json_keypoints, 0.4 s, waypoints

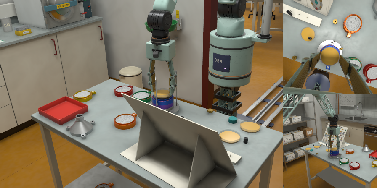R 821 43 122, 0 0 -100, 21 -98 0, 86. Base. Camera 1877 890 756, -66 -62 -44, -66 75 -6
{"arm": {"points": [821.3, 42.6, 242.1, 810.2, 94.2, 122.1, 832.2, -9.1, 122.1]}, "base": [0.0, 0.0, 0.000]}

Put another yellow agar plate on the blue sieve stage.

{"arm": {"points": [821.1, 42.5, 238.1, 810.7, 91.7, 118.1, 831.7, -6.6, 118.0]}}
